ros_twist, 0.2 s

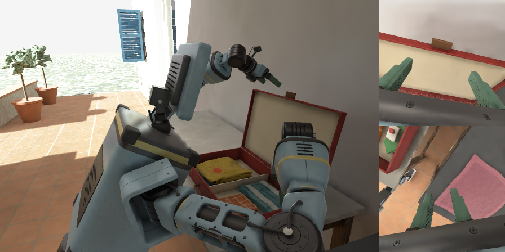R 428 -320 1041, 1 0 -100, 73 -68 1, 30. L 653 103 1319, 82 0 -57, 0 -100 -1, 98. Base. Camera -34 -797 1480, 30 90 -31, 94 -33 -3

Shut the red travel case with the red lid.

right_twist: {linear: {x: 0.000, y: 0.000, z: 0.000}, angular: {x: 0.00, y: 0.00, z: 0.00}}
right_gripper: {position: 0.030}
left_twist: {linear: {x: 0.085, y: 0.001, z: -0.035}, angular: {x: -0.02, y: -0.04, z: 0.00}}
left_gripper: {position: 0.094}
cmd_vel: {linear: {x: 0.000, y: 0.000}, angular: {z: 0.00}}
